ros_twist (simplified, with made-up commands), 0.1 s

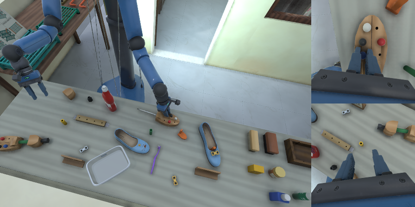R 651 2 235, 31 39 -86, 78 -62 0, 45. L 359 626 52, 2 31 -95, 100 -7 0, 16. Base. Camera 837 719 980, -48 -18 -86, -42 91 5

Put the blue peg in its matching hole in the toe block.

right_twist: {linear: {x: 0.000, y: 0.000, z: 0.000}, angular: {x: 0.00, y: 0.00, z: 0.00}}
right_gripper: {position: 0.045}
left_twist: {linear: {x: -0.013, y: -0.041, z: 0.173}, angular: {x: 0.05, y: -0.04, z: 0.00}}
left_gripper: {position: 0.000}
cmd_vel: {linear: {x: 0.000, y: 0.000}, angular: {z: 0.00}}
